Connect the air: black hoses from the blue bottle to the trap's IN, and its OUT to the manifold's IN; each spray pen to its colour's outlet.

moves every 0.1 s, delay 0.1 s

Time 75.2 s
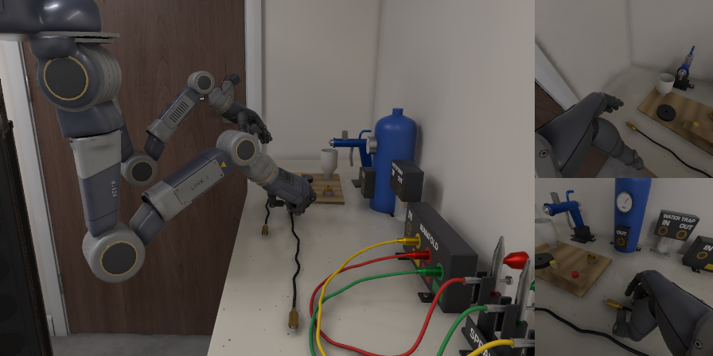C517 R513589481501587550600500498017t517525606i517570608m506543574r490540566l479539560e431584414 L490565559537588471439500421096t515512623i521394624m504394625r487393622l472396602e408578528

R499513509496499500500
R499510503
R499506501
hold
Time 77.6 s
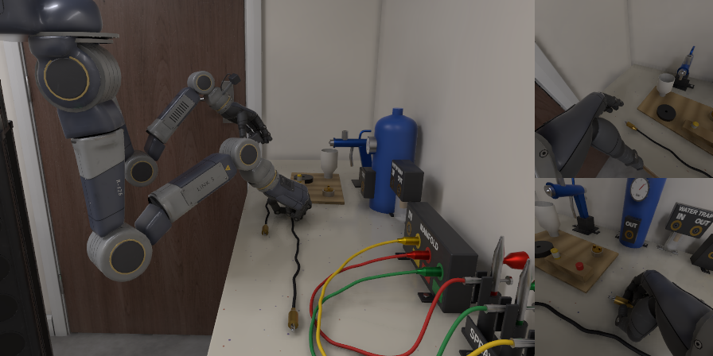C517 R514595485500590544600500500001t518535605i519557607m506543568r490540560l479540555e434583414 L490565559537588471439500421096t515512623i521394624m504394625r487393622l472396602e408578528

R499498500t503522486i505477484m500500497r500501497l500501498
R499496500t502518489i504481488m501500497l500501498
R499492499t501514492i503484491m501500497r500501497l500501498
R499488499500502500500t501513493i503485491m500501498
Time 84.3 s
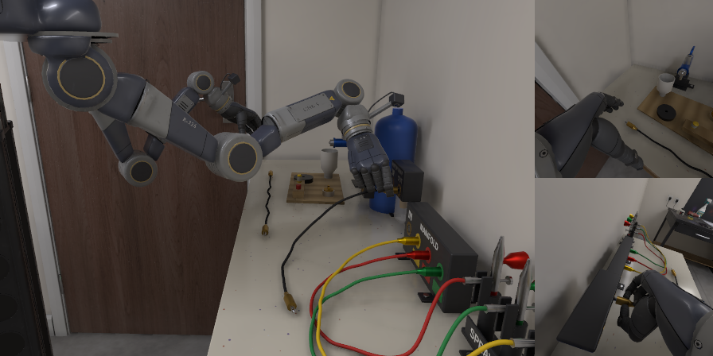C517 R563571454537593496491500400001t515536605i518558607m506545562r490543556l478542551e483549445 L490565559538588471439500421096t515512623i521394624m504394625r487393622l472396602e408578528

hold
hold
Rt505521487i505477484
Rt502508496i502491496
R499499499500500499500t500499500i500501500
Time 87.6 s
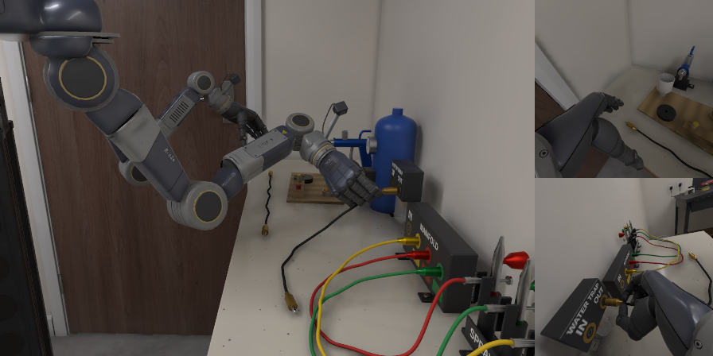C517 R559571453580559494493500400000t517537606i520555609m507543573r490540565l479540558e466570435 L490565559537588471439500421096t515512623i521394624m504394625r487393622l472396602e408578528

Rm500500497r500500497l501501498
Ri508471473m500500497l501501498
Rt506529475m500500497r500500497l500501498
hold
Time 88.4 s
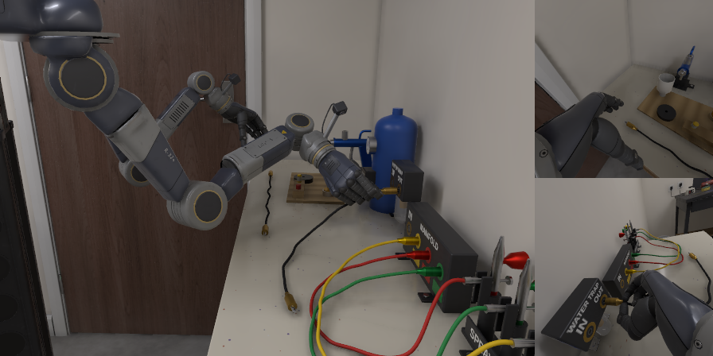C517 R559571453580559495493500400000t517538606i519555609m507543565r490541558l478541553e465570435 L490565559537588471439500421096t515512623i521394624m504394625r487393622l472396602e408578528

hold
R502498499m500501499r500501499
R503496500
R505495500
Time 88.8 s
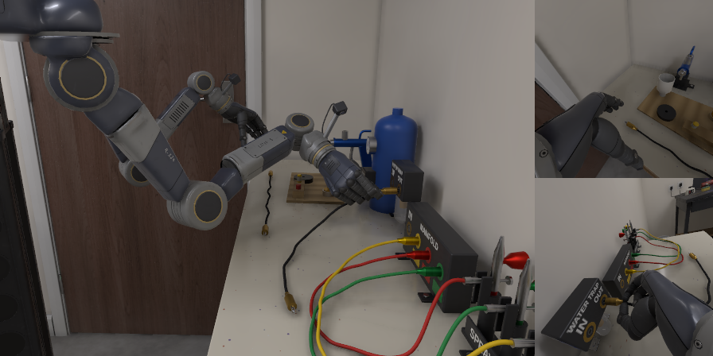C517 R559571453580559494493500400000t517539606i519555609m507544563r490542557l478542551e466570435 L490565559538588471439500421096t515512623i521394624m504394625r487393622l472396602e408578528

R506496500
R506497500
hold
hold
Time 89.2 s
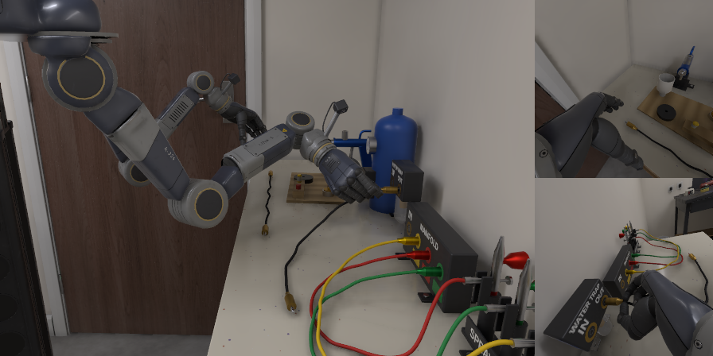C517 R559571453580559494493500400000t517539606i518556609m507544563r490542556l478542551e466569436 L490565559538588471439500421096t515512623i521394624m504394625r487393622l472396602e408578528

R506497501
R506497502
R508497502500499499500
R510498502
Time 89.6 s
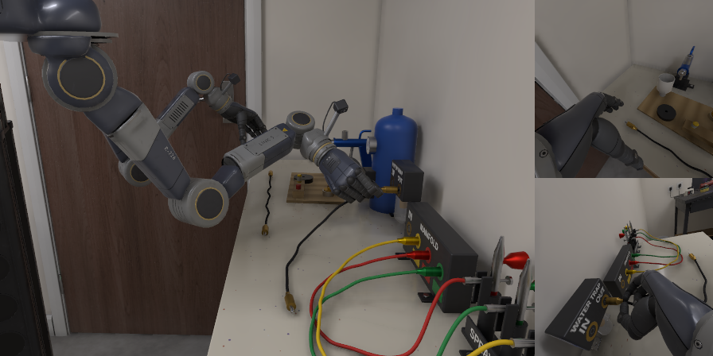C517 R559570454580559494492500400000t517540606i518557608m507544563r490542556l478542551e466569436 L490565559538588471439500421096t515512623i521394624m504394625r487393622l472396602e408578528

R510497501
hold
hold
R512497501
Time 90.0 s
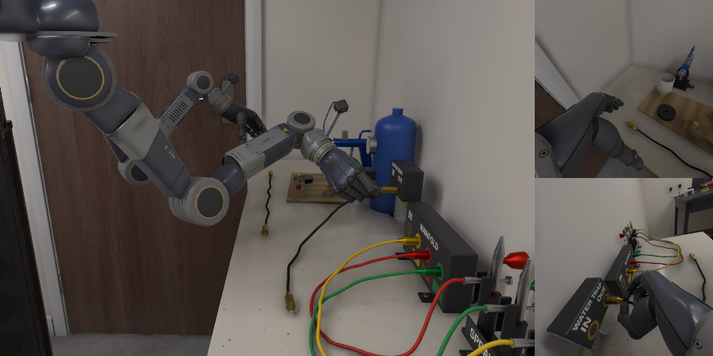C517 R559571454580559494492500400000t517541605i518558608m507544563r490542556l478542551e467568437 L490565559538588471439500421096t515512623i521394624m504394625r487393622l472396602e408578528

R514497503
Rt506526478i508467475m500501500r500501499
hold
R513496501
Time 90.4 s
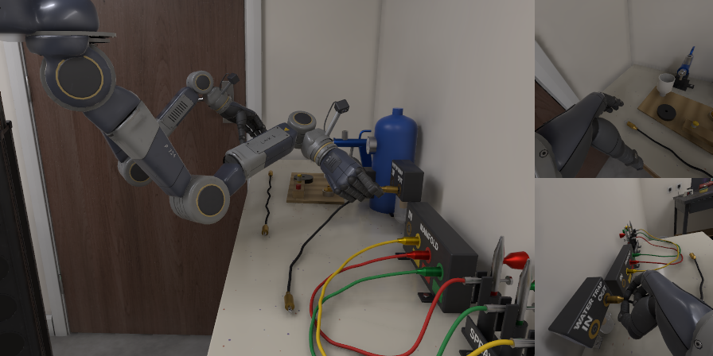C517 R560571455580559493492500400000t517542604i518560607m507545563r490542556l478542551e467568437 L489565559538588471439500421096t515512623i521394624m504394625r487393622l472396602e408578528

hold
hold
R515496502
R517496503
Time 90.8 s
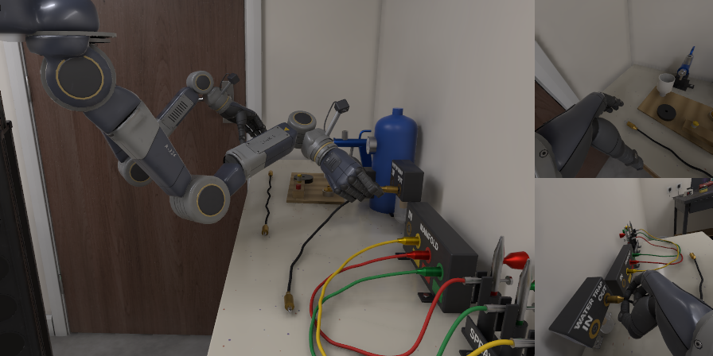C517 R560570455580559493492500400000t517543604i518560607m507545563r490543556l478542551e467568437 L489565559538588471439500421096t515512623i521394624m504394625r487393622l472396602e408578528

hold
R517496502
Rt506523480
hold
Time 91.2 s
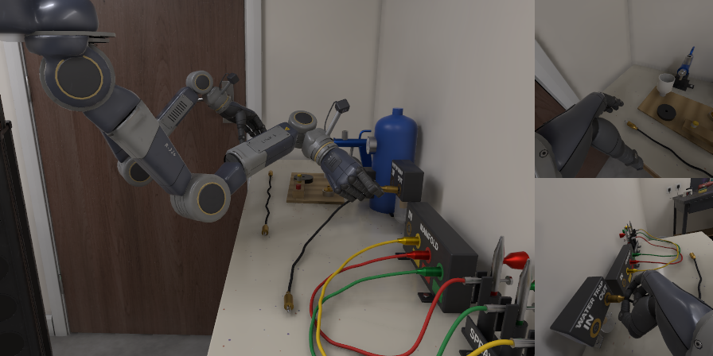C517 R560570455580559493491500400000t517544603i518562606m507545563r490543556l478542551e468567438 L489564559538588471439500421096t515512623i521394624m504394625r487393622l472396602e408578528

hold
R519496502
R520495504
hold
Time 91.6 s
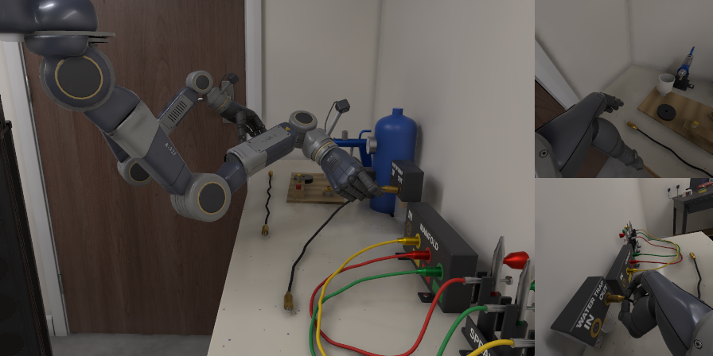C517 R560570455580560493491500400000t517544603i518562606m507545563r490543556l478542551e468567438 L489564559538588471439500421096t515512623i521394624m504394625r487393622l472396602e408578528

R520495503
hold
hold
R522495503
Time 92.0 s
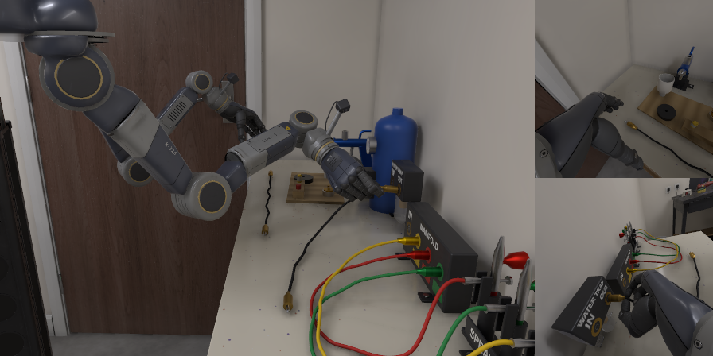C517 R560570456580559493491500400000t517545603i518563605m507545563r490543556l478542551e468567438 L489564559538588471439500421096t515512623i521394624m504394625r487393622l472396602e408578528

R523495504
hold
Rt506521482i509462478
hold
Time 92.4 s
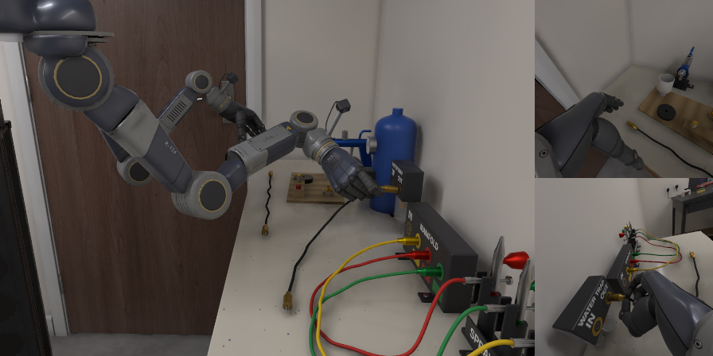C517 R560571456580559492490500400000t517546602i518564605m507545563r490543556l478542551e469566439 L489564559538588471439500421096t515512623i521394624m504394625r487393622l472396602e408578528

hold
R511497499
R502498495
R501499495
hold
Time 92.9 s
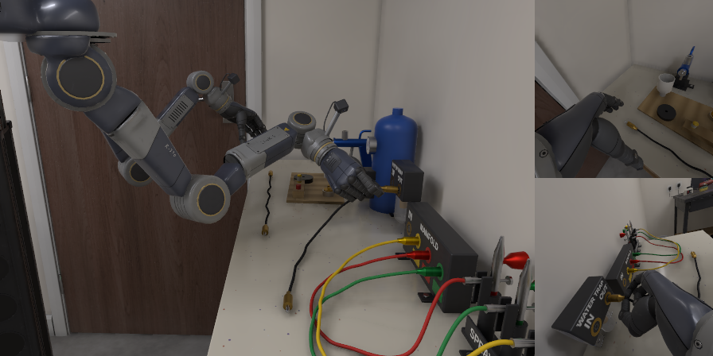C517 R560570455581558494492500400000t517545604i518562607m507545563r490543556l478542551e467568437 L490565559538588471439500421096t515512623i521394624m504394625r487393622l472396602e408577528

Rt506522479i509464475
hold
hold
hold
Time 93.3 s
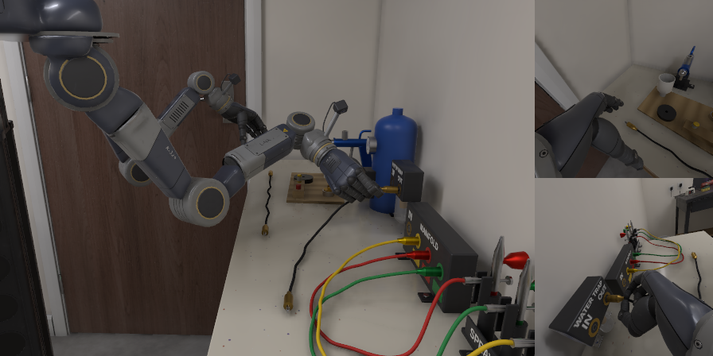C517 R559571455581559494493500400000t517544605i518561608m507545563r490543556l478542551e467569437 L490565559538588471439500421096t515512623i521394624m504394625r487393622l472396602e408578528

hold
Rt503514489i506474484m500499503r500499502l500499501
Rt501499498i502491495m500499506r500498506l501498505
Rt500488502i500504500m500499509r500496507l501498507
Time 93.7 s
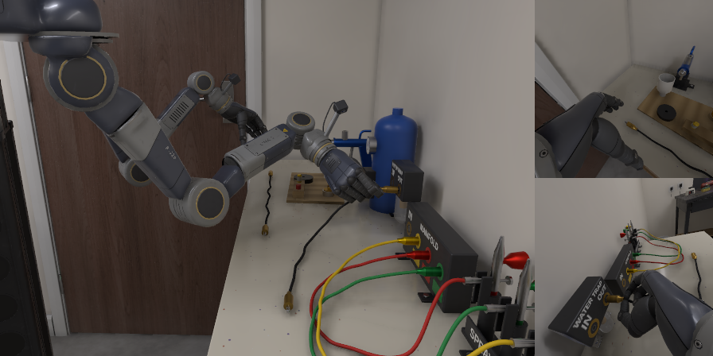C517 R559571455580559494493500400000t517543605i518559608m507545564r490543556l478542551e466569437 L490565559538588471439500421096t515512623i521394624m504394625r487393622l472396602e408578528

Rt500487502i499508500m500499504r500498508l500499504
Rt500487503i499508501m500500503r500500506l500500502
Rt500495500i499503500m500500504r500500504l500500502
Rr499501503
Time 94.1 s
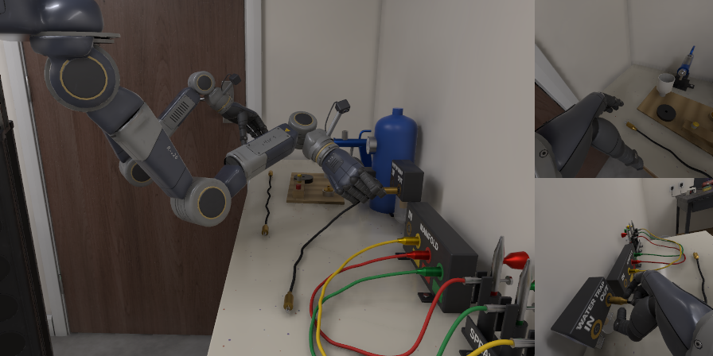C517 R561570455581559495493500400012t518528607i518566608m507544571r490540566l478540558e467568437 L490565559537588471439500421096t515512623i521394624m504394625r487393622l472396602e408578528

Rt500502500i500499500
R499500499t500501500l501499501
Rm499500500
R498501497r500500499
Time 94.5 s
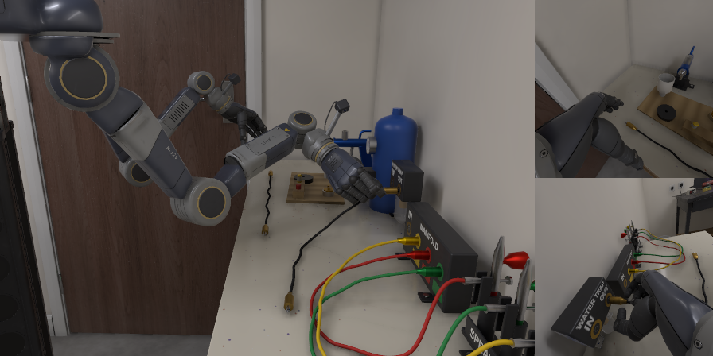C517 R560570455581559495493500400010t518529607i517565608m507544574r490540568l479539560e467568437 L490565559537588471439500421096t515512623i521394624m504394625r487393622l472396602e408578528

R497502496
R497502496
R497501497
Rr500500499
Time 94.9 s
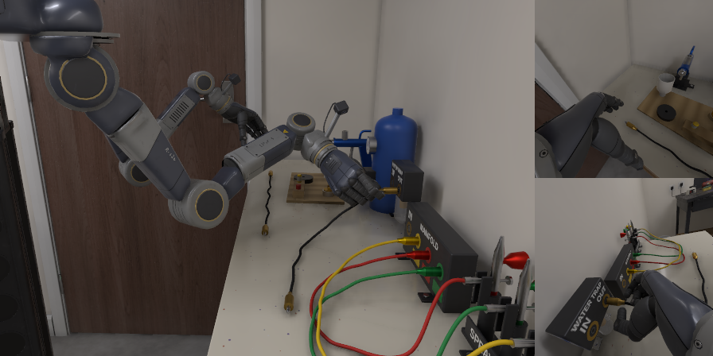C517 R560571454581559495493500400010t517529606i518565608m506543574r490540567l479539560e466569436 L490565559537588471439500421096t515512623i521394624m504394625r487393622l472396602e408578528

Rm500500501
Rr501500499
hold
Rt500505500i501495500
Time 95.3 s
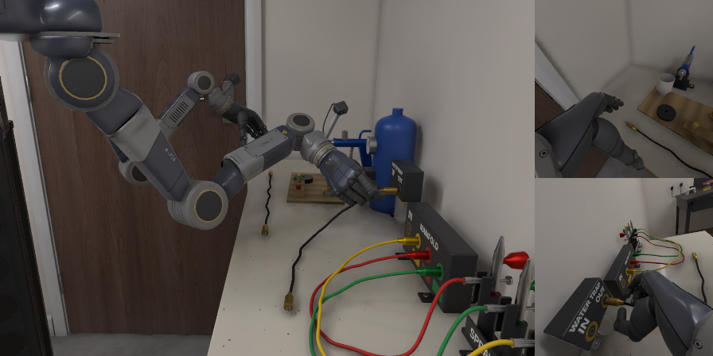C517 R559571454581559495493500400010t517529606i518565608m506543574r490540566l479539560e466569436 L490565559537588471439500421096t515512623i521394624m504394625r487393622l472396602e408578528

R499499499
R498499499i500495500r499500500
Rt500502500i500495500
Ri500495500
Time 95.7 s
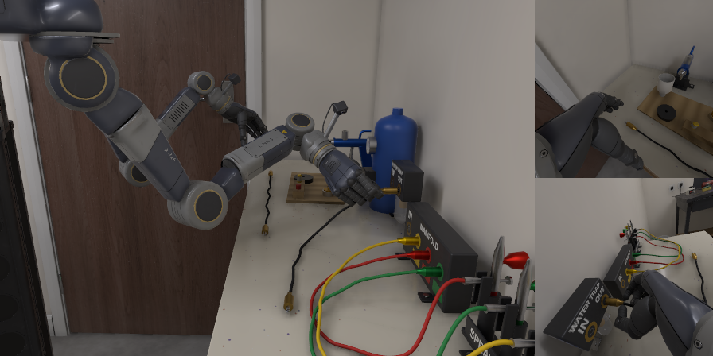C517 R559571453581559495493500400002t518534606i518560608m506543574r490540566l479539560e466570436 L490565559537588471439500421096t515512623i521394624m504394625r487393622l472396602e408578528

Rt500502500i501495500
Rt500502500i501495500
Rt500503500
Rt501506496i501492495m500500499r500500499l500500499
Rt503519488i504481486m500500497r500500497l500500498
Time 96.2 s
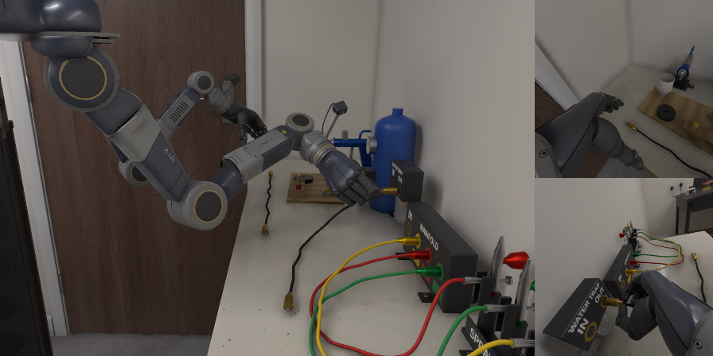C517 R559571453581559495493500400000t517536607i519555609m506543574r490540566l479539560e465570436 L490565559537588471439500421096t515512623i521394624m504394625r487393622l472396602e408578528

Rt505528478i507474476l501500497
R500499499t505530476i507472474m500500497r500500497
Rt505530475m500500497r500500497l501501497
Rt505529477i507472475m500500497r500500497
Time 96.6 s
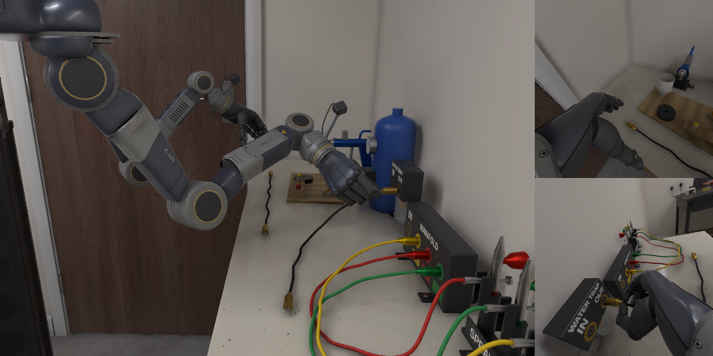C517 R559571453581559495493500400000t517537606i519554608m506543571r490540563l479539557e465570436 L490565559537588471439500421096t515512623i521394624m504394625r487393622l472396602e408578528

Rt505530475i508471473m500500497r500500497l500500498
Ri508470472m500500497r500501497l500500498
Rm500500497l500500498
hold
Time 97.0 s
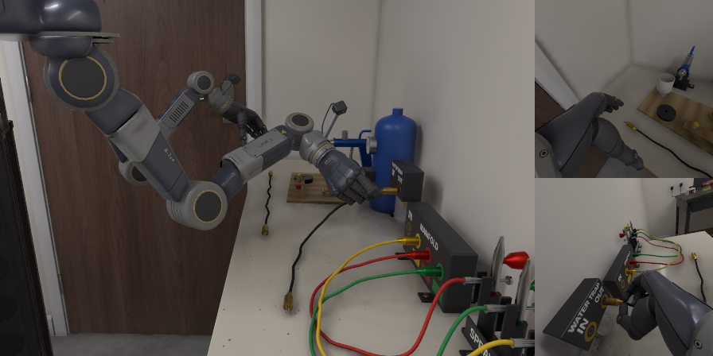C517 R559571453581559495493500400000t517538607i518555609m506543567r490540560l479539554e465570436 L490565559538588471439500421096t515512623i521394624m504394625r487393622l472396602e408578528

Rt506529474m500500497r500501498l500501498
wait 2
R501499499m500501499r500501499l500501499
R502498500
R504497500
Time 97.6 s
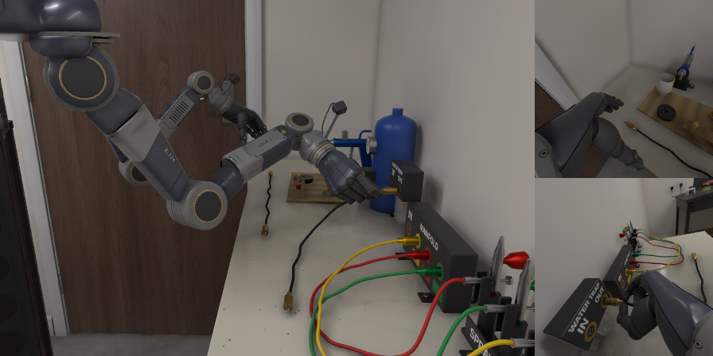C517 R559571453581559495493500400000t517539607i518556609m506544563r490542557l478541551e465570436 L490565559537588471439500421096t515512623i521394624m504394625r487393622l472396602e408578528

R506497500
R506497500
hold
hold
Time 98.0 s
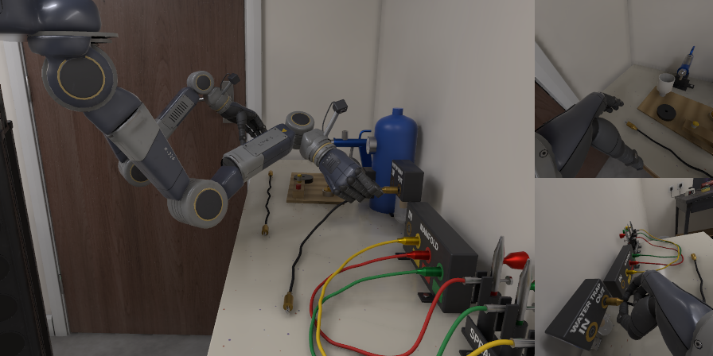C517 R559570454580559494493500400000t517539606i518557609m506544563r490542556l478541551e466569436 L490565559538588471439500421096t515512623i521394624m504394625r487393622l472396602e408578528

R508499501
R510499502
R510498501
hold
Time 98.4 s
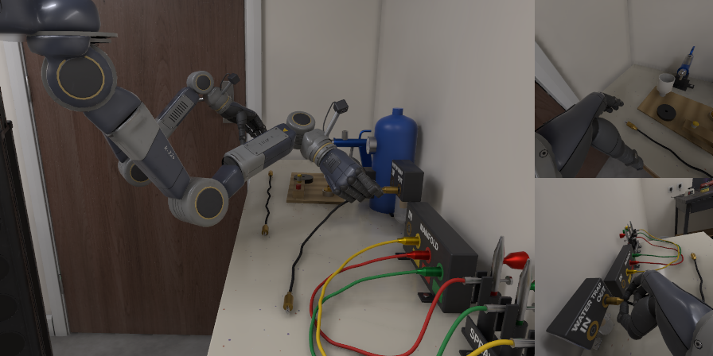C517 R559570454580559494493500400000t517540606i518558608m506544563r490542556l478541551e466569437 L490565559538588471439500421096t515512623i521394624m504394625r487393622l472396602e408578528

R509499500
hold
R510499500
R512499501
R513498502
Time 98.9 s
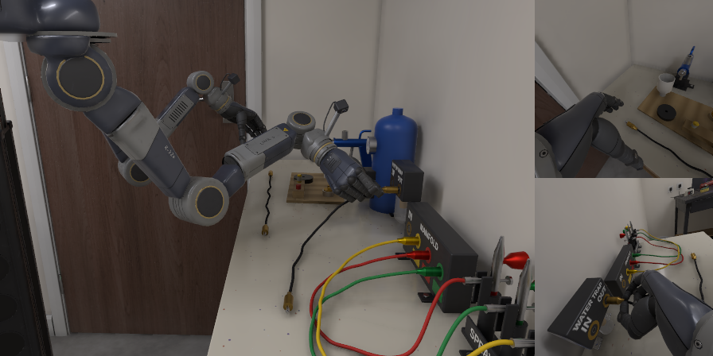C517 R559570454580559494492500400000t517541605i518559608m506544563r490542556l478541551e467568437 L490565559538588471439500421096t515512623i521394624m504394625r487393622l472396602e408578528

R513498501t505526477i508466474m500501500r499501499
hold
hold
hold
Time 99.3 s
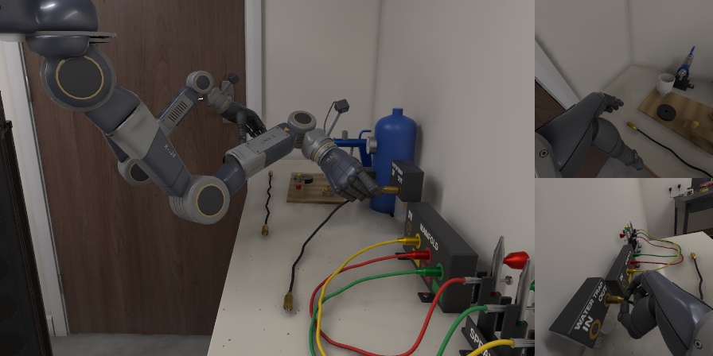C517 R560570455580559494492500400000t517542605i518560607m506545563r490543556l478541551e467568437 L489565559538588471439500421096t515512623i521394624m504394625r487393622l472396602e408578528

R515498501
R517498502
hold
R513497501
